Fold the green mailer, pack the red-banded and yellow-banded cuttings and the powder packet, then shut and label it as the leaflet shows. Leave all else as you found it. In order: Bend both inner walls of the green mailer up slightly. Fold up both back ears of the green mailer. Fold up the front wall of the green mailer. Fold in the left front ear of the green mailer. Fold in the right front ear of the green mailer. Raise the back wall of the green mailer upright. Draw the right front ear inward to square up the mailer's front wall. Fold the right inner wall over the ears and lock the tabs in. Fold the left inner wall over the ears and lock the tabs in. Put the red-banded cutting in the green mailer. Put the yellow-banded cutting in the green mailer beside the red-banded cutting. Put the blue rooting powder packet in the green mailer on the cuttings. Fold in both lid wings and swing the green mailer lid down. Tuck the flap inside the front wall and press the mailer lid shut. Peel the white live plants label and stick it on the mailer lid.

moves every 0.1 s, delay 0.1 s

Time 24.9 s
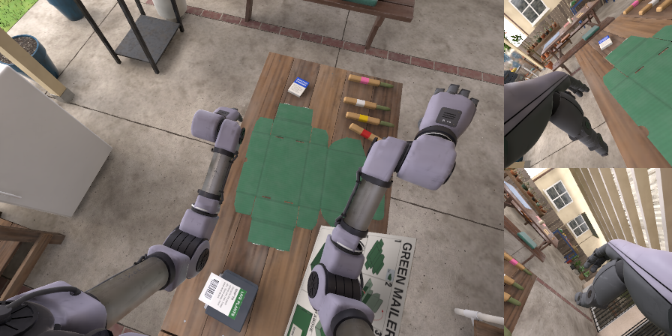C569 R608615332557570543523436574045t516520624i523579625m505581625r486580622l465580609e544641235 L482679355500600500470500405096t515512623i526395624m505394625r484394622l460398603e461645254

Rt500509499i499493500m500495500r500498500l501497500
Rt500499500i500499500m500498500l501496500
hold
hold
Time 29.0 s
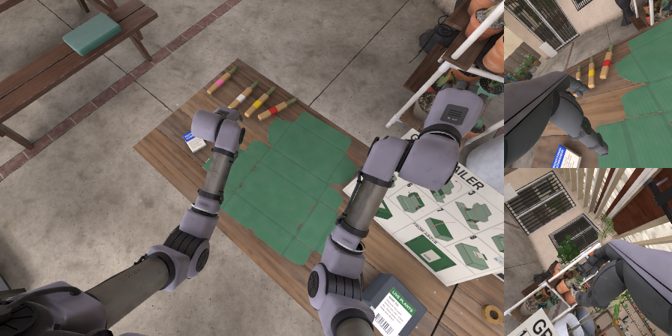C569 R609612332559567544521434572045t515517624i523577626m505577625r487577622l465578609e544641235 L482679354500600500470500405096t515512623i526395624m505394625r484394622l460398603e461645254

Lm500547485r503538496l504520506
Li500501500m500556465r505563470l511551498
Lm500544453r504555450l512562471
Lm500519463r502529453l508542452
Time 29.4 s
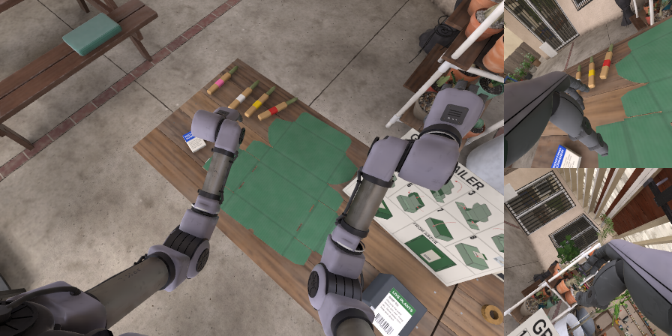C569 R609612332559567544521434572045t515517624i523577626m505577625r487577622l465578609e544641235 L482679354500600500470500405076t515512623i526396625m505446602r488446607l468434608e461645254

Lr500506472l503516461
Lr500500490
Lm500500498r500499495l500500495
Rt500499500i500502500 Lm500500499l500499496
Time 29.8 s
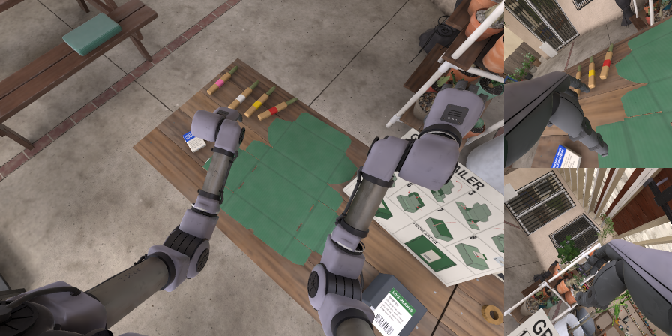C569 R609612332559567544522434572045t515517624i523577626m505577625r487577622l465578609e544641235 L482679354500600500470500405071t515512623i526396624m505456575r489460568l473463563e461645254

Rt500493501i501508501m500491497r500494498l500499500 Ll500499497
Rt500483501i502518501m500475480r502477487l503484497
Rt500475500i502522500m500468460r502466467l507464481
Rt500477498i502519498m500478459r502470452l507461459
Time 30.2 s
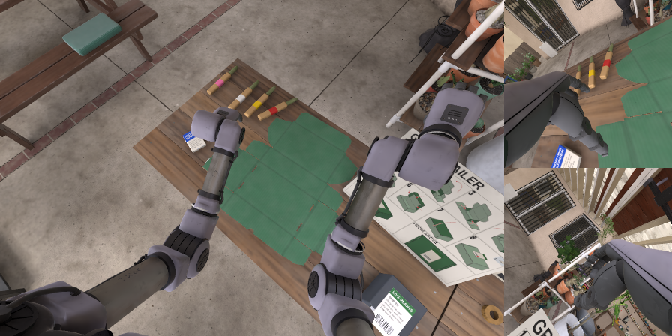C569 R609612332559567544521434572053t515506625i524590627m505559614r488562615l467569608e544641235 L482679354500600500470500405071t515512623i526396624m505456574r489460566l473462559e461645254

Rm500492471r501484462l504477458
Rr500496480l501494471
Rm500499494r500499493l499501488
Rr500501495l500501494
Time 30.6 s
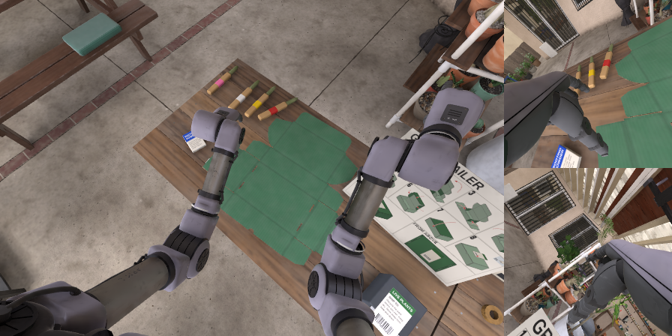C569 R609612332559567544521434572070t515488623i526602626m505544577r489539571l473537564e544641235 L482679354500600500470500405071t515512623i526396624m505456574r489460566l473462559e461645254

R507497496504501496500t500503501i500498500 L493495511505497501500t500497501i499508501
R519492489512502489500t500507501i499495500m500500499 L480487531515493504500t500493501i499511501
R520490486517498485500t500510502i499492500 L472478543523491505500t500490501i499513501
R511490487517492483500t500511501i499494499 L472471545526492506500t500489500i499511496
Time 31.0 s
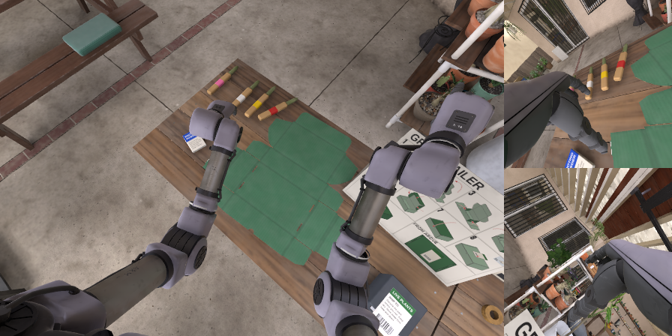C569 R614610329566555551515424563062t515492624i525595627m505544575r489540566l473538559e547643231 L476675364496599514476513404062t515508624i525405626m505456574r489460566l473462559e459645255

R498495490514487483500t500510498i500497498 L475466543528494506500t500490498i499511491
R486502492509482484500t501510495i500496497 L479460542530498506500t500489493i499510487
R481506492505481487500t500509490i499494493e525505464 L486462535527501505500t500489489i499509488
R481509494502483491500t500510487i499491489e529501468 L494469524521504504500t500489486i500504493
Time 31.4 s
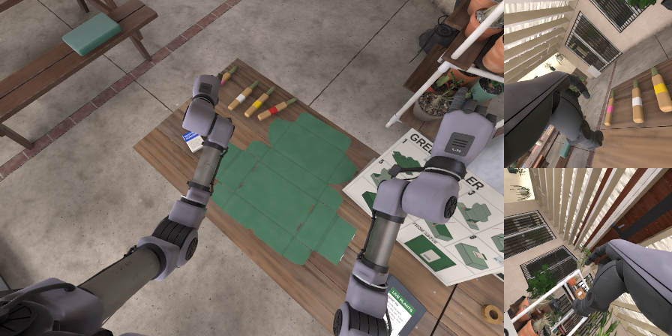C569 R612607326563529572484414549045t515506622i524589625m505544574r489540566l473538559e558649215 L465660383486585552479548415040t515493621i524420615m505456574r489460566l473462559e453644259

R482514497498484494500t500508489i500490486e523500475 L499473517518505504500t500493495i500502500
R482515497497485495500t500504493i500496493 L500475514516506504500t500501500i500500499
R477521493495482495500t500503497i500496495 L505471515518511505500t500500498i500501499
R472530490492479496500t500503499i500498500m500500499r500500499 L512468513521515507500t500497498i500503499
